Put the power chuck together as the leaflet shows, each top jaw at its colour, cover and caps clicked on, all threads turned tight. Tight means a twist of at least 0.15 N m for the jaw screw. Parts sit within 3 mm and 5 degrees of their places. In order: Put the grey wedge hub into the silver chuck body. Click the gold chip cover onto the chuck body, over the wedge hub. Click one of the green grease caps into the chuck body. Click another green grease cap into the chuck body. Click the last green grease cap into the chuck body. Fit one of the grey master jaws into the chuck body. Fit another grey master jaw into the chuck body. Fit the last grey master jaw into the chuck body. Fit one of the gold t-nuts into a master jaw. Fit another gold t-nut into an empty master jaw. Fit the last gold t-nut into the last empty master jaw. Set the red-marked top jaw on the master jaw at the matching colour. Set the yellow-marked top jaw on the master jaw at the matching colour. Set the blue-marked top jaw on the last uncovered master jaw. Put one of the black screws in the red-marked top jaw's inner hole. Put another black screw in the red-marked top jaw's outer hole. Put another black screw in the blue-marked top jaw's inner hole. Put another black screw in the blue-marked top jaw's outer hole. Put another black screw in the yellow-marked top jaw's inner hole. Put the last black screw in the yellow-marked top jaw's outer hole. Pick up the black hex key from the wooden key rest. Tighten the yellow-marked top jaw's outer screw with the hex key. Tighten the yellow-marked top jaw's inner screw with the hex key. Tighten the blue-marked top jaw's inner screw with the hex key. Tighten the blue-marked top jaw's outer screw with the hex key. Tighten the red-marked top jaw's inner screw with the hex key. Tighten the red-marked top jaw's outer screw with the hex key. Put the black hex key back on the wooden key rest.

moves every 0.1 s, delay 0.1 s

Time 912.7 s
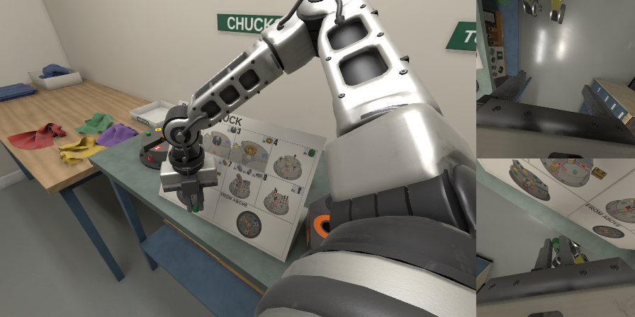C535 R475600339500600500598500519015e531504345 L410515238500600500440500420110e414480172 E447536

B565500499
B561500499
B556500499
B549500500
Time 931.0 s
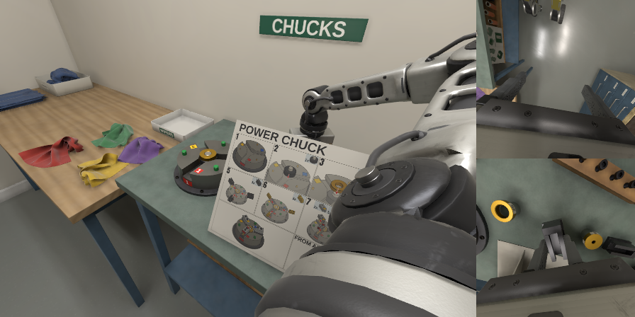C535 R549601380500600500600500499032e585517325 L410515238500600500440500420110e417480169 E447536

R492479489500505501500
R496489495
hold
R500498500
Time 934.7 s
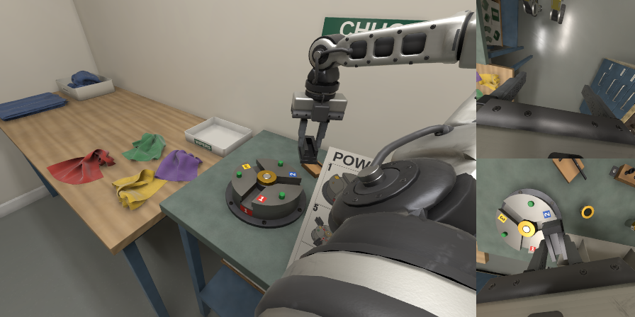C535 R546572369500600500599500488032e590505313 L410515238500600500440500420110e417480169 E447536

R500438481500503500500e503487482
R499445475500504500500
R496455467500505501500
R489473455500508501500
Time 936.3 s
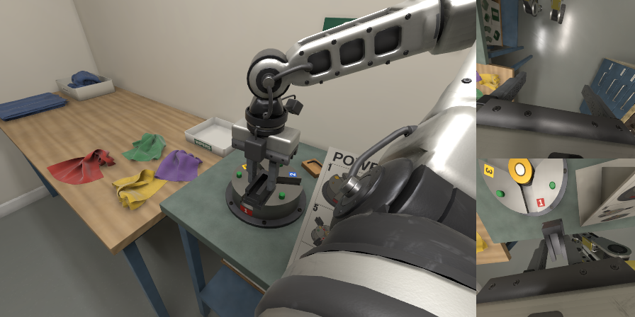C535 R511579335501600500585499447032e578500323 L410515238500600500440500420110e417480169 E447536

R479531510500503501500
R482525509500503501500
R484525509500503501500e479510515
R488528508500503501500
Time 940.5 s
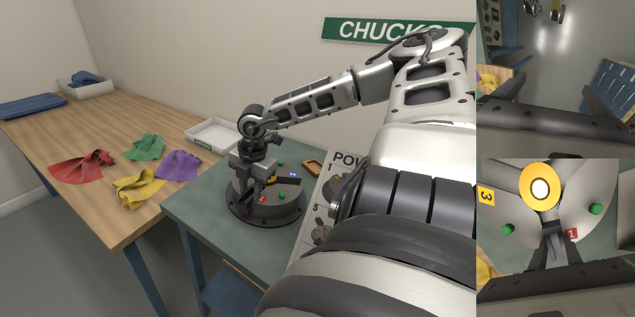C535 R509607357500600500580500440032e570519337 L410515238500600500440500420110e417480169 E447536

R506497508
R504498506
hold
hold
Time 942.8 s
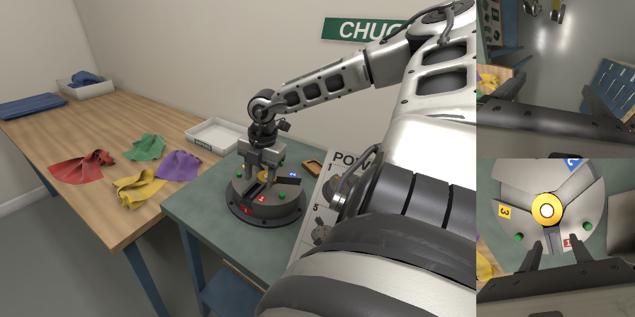C535 R516599363500600500585500447054e572510333 L410515238500600500440500420110e417480169 E447536

R549503521500467500500
R550503519500466500500
R548503515500468499500
R543503511500473499500
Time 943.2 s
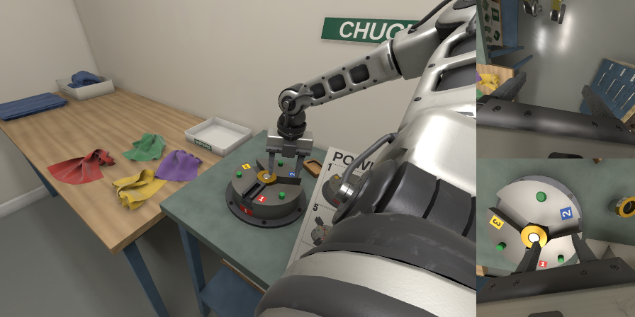C535 R535600371499600500600501490061e577506327 L410515238500600500440500420110e417480169 E447536

R532503507500480500500
R520502505500486500503
R510501502
hold
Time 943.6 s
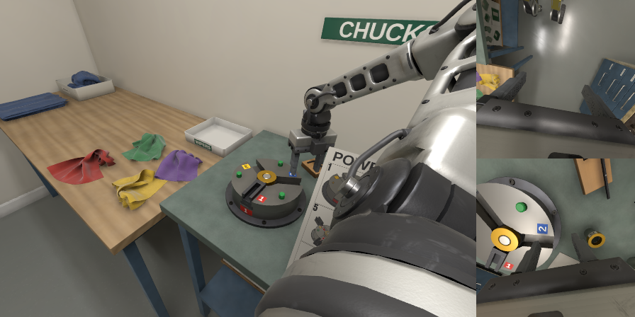C535 R550601375499600500598501521064e580505324 L410515238500600500440500420110e417480169 E447536

hold
hold
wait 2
B496500500
B485500499
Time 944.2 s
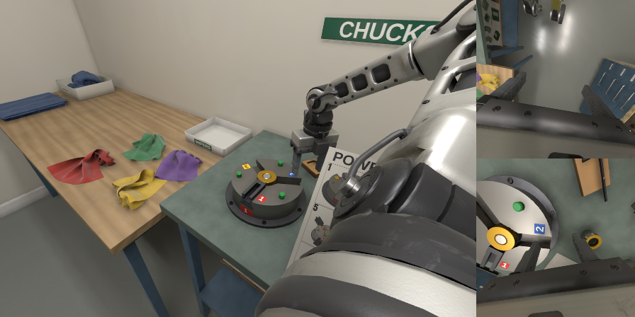C535 R550601375500600500597500523064e581505324 L410515238500600500440500420110e417480169 E447536

B470500499
R502499499 B456500498
B446500498
B442500497
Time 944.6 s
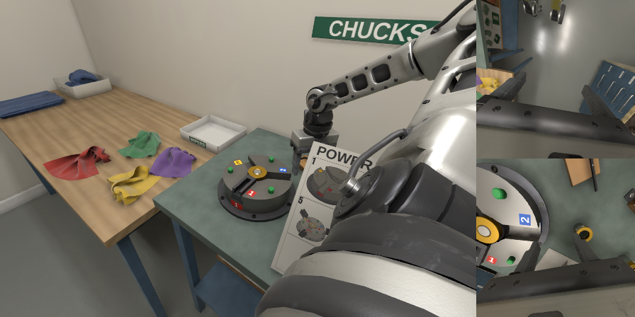C535 R551601375500600499597500523064e581505324 L410516238500600500440500420110e418480169 E447536

B445500498
B452500498
B463500498
B478500499
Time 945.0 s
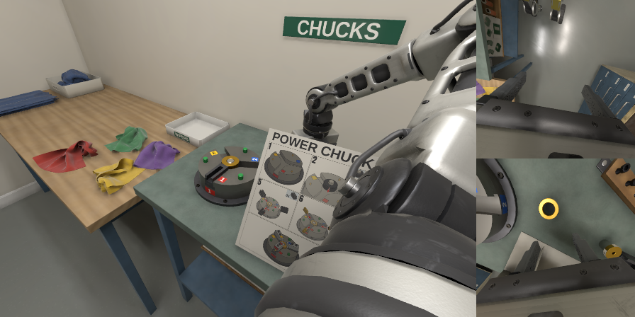C535 R550601375500600500597500523064e582505323 L410515238500600500440500420110e418480169 E447536

B491500500
B489500500
B475500501
B458500501
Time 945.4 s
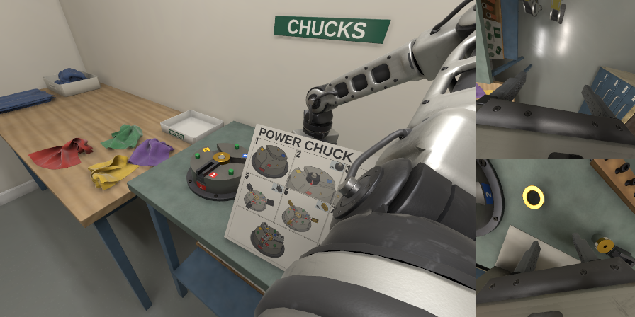C535 R551601375500600499597500523064e581505323 L410516238500600500440500420110e418480169 E447536

B447500501
B442500501
B444500501
B451500501
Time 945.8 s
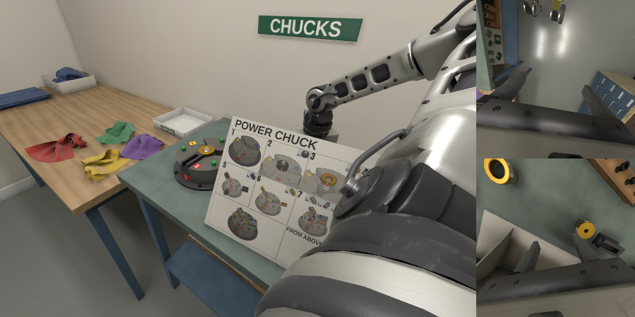C535 R550601375500600500597500523064e583505322 L410515238500600500440500420110e420480167 E447536

B462500501
B478500501
hold
hold
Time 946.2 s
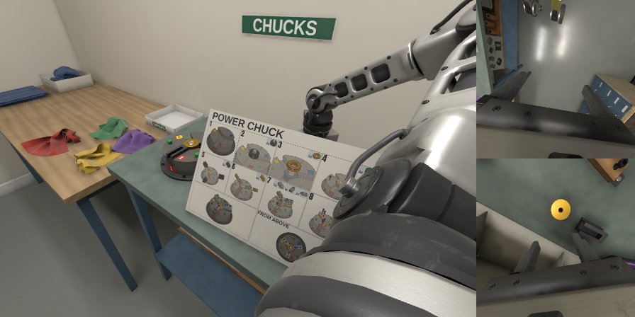C535 R550601375500600500597500523064e580505324 L410515238500600500440500420110e417480170 E447536

hold
hold
hold
hold
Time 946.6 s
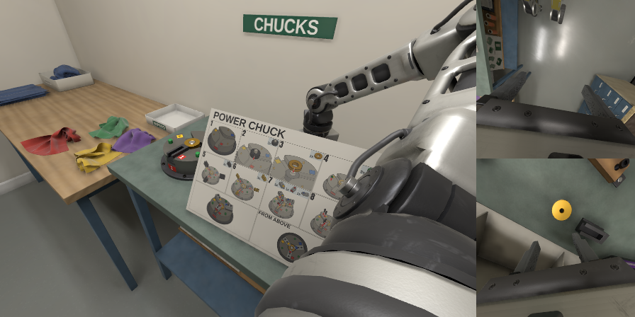C535 R550601375500600500597500523064e581505324 L410515238500600500440500420110e417480169 E447536

hold
R505502500500494500500
R512504499500488500500
R520507498500480500500
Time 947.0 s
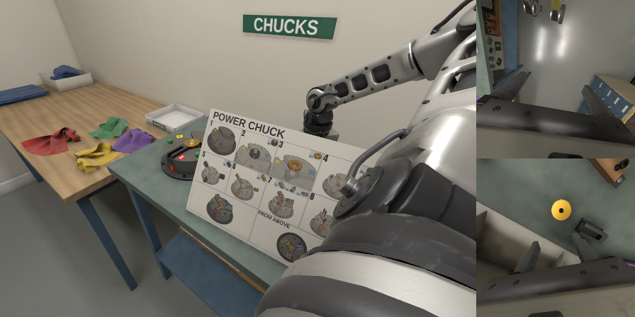C535 R552601375500600500596500528064e581505323 L410515238500600500440500420110e417480169 E447536

R526510498500473500500
R531512497500468500500
R533512497500466500500
R532511497501467500500
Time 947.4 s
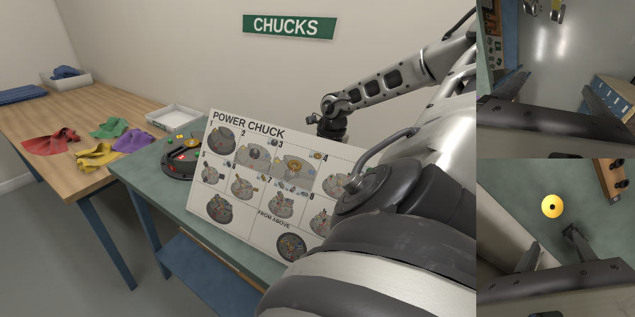C535 R562605374500600499581500559064e584506322 L410515238500600500440500420110e417480169 E447536

R528510497501471500500
R521508497500478500500
R513505498500486500500
R506503499500493500500
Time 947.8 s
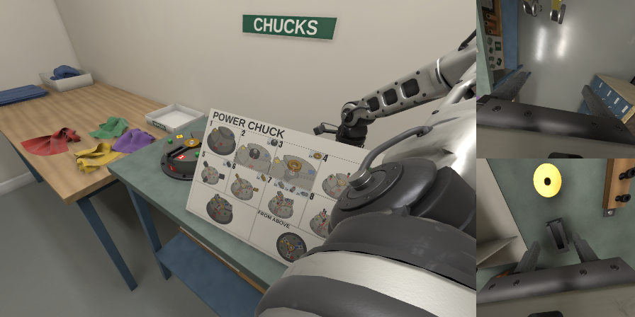C535 R573609373500600500550500587064e587508319 L410515238500600500440500420110e417480169 E447536

hold
hold
hold
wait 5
R499500501
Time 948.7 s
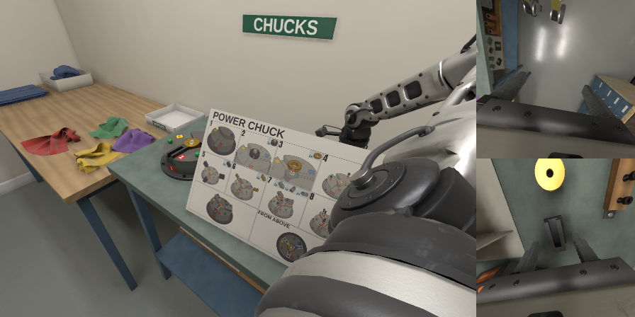C535 R575610373500600500545500589064e587509319 L410515238500600500440500420110e417480169 E447536

hold
hold
hold
R501506500500500500487
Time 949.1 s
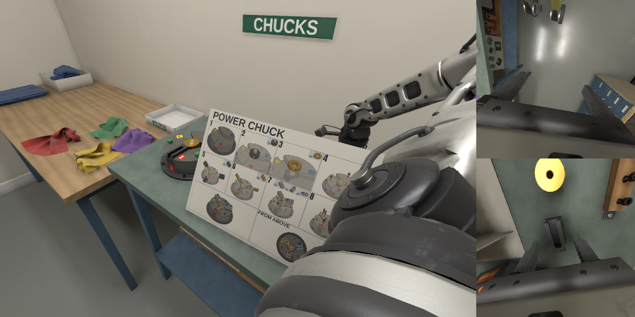C535 R575610373500600500545500589064e587509319 L410515238500600500440500420110e417480169 E447536

R501513501
R501516501
R500514500
R500508499
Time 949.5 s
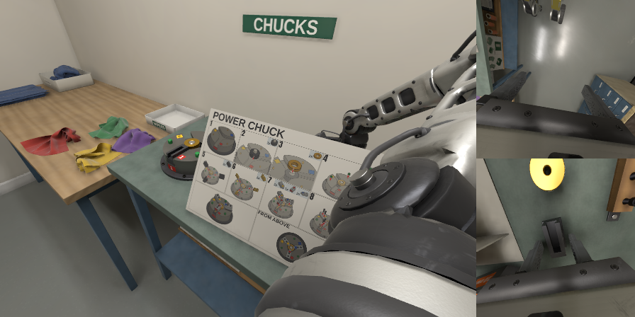C535 R575615373500600500545500589051e587511321 L410515238500600500440500420110e417480169 E447536

hold
hold
R500500500500500499460
R500500501500500499460
R500500500500500500460
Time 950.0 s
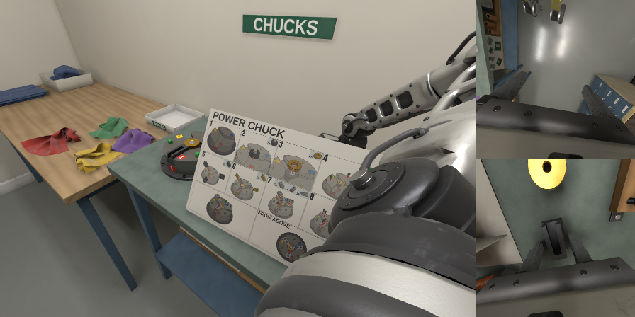C535 R575616373500600500545500589046e586512322 L410515238500600500440500420110e417480169 E447536

R500500501500500501490
R500500501500500500490
R500500500500500500490
hold
